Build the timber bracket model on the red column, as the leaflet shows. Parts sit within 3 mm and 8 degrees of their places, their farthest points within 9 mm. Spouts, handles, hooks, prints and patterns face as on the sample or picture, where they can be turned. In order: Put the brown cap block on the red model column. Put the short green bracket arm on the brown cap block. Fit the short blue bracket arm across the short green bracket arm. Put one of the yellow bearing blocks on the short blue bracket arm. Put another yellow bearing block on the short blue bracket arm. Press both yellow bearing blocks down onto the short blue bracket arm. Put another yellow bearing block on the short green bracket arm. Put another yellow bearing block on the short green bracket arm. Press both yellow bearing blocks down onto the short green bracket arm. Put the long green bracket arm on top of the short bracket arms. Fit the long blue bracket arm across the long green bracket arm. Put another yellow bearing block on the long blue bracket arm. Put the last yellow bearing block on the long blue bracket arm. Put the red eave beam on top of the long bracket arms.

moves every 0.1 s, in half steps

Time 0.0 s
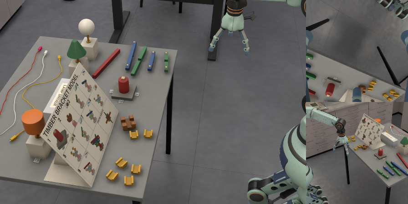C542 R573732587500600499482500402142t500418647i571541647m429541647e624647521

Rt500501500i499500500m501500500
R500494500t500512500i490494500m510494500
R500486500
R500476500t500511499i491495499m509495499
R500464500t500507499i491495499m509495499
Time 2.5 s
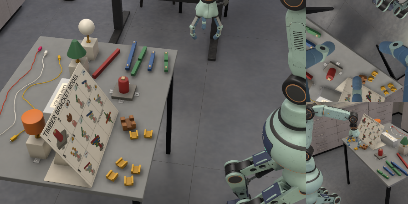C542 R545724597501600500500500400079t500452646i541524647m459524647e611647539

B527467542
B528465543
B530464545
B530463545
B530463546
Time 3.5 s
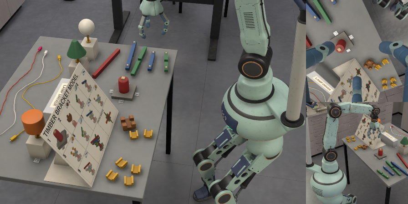C542 R490724601501600500534500406079t500452646i541524647m459524647e572647569

B529465544
B527467542
B525469539
B524471536
B522473534
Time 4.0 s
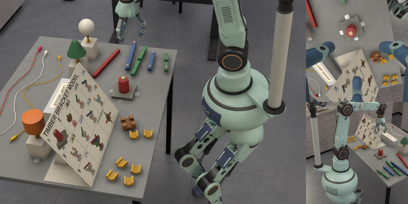C542 R467724596501600500548500412079t500452646i541524647m459524647e552647577

B520474532
B518477528
B516480524
B513483521
B510487516
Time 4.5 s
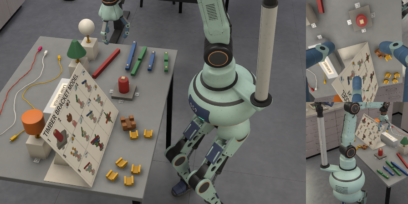C542 R452724592501600500556500417079t500452646i541524647m459524647e538647581

B508490513
B505493508
B503496504
hold
hold
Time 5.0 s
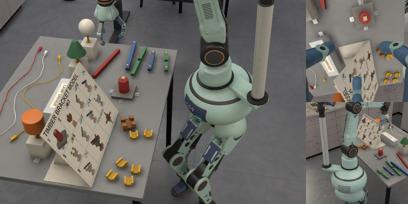C542 R449724591501600500558500418079t500452646i541524647m459524647e534647582

hold
hold
hold
R503508493500502500500
R509518484500504500500
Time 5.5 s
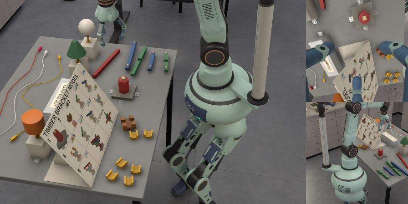C542 R450725590501600500557500418079t500452646i541524647m459524647e534647582

R517534470500506500500
R524548458500510500500
R529564445500514500500
R536576435500516500500
R538582429499516502500
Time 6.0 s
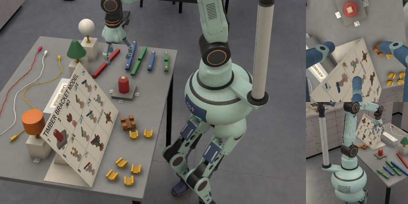C542 R457741576501600501547500412079t500452646i541524647m459524647e538646581

R539584425497518501500
R539584425498518499500
R538582429498516499500
R536576435497516501500
R534572438497516501500
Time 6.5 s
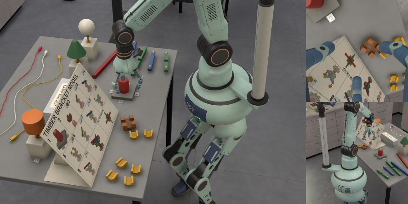C542 R468763557500600500532500405079t500452646i541524647m459524647e534647578

R528556449500512500500
R522544462500508500500
R515530474498506499500
R509520482498504499500
hold
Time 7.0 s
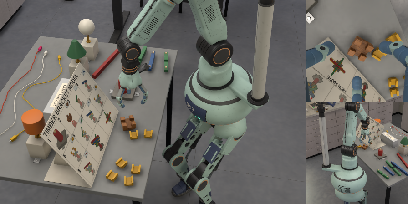C542 R472773549500600500526500404079t500452646i541524647m459524647e530649574

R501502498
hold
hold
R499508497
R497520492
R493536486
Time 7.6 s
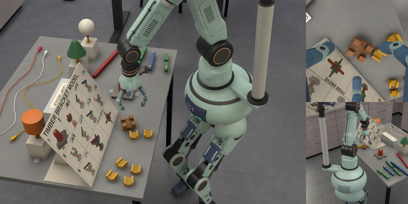C542 R472776548500600500526500404079t500452646i541524647m459524647e528650573

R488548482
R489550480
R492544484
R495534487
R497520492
